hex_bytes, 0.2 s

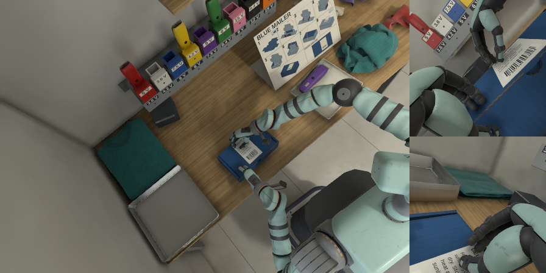R -83 1178 381, -27 87 -41, -95 -19 24, 14, tips 13 27 104, 18 53 105, 4 54 105. L -56 1195 267, -32 88 35, 59 48 -65, 30, tips 13 -18 104, 18 -61 106, 4 -62 105. Base. Camera 1268, -18 92 34, 98 19 0

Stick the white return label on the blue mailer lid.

88673D822800800800D1A8008008008008008008008008008058017FF800800800ACE8008008008008008007F480C7FA800800800
